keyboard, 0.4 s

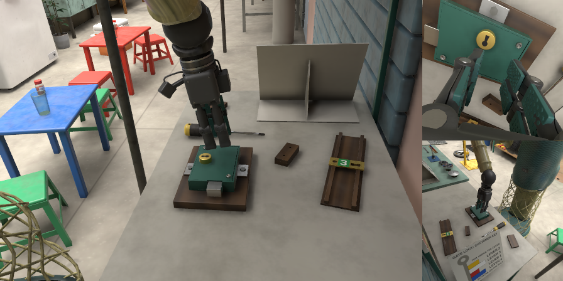R -17 381 653, 16 99 -1, 7 0 100, 34. Camera 1276, -4 52 85, 100 8 0

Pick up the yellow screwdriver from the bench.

> a35 r1 w98 k1 e3 l12 z10
